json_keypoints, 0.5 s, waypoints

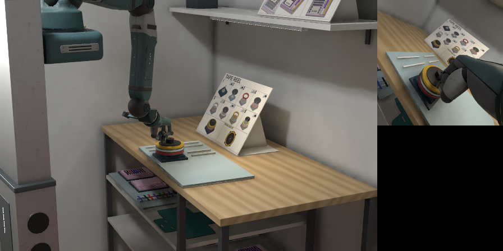R 504 205 82, 20 20 -96, 94 24 25, 0, tips 21 44 80, 18 46 124, 6 44 74. Camera -561 -1610 675, 53 81 -24, 84 -54 0
{"arm": {"points": [479.1, 181.8, 197.0, 494.2, 202.9, 79.4, 513.0, 207.6, 84.3], "thumb": [20.7, 43.9, 80.3], "index": [17.6, 45.6, 123.7], "middle": [5.7, 44.0, 74.2]}}

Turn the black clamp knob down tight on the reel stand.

{"arm": {"points": [485.7, 206.0, 192.8, 499.3, 227.5, 75.1, 517.9, 232.9, 80.0], "thumb": [21.3, 45.5, 80.8], "index": [16.7, 50.8, 124.4], "middle": [5.7, 44.0, 74.1]}}
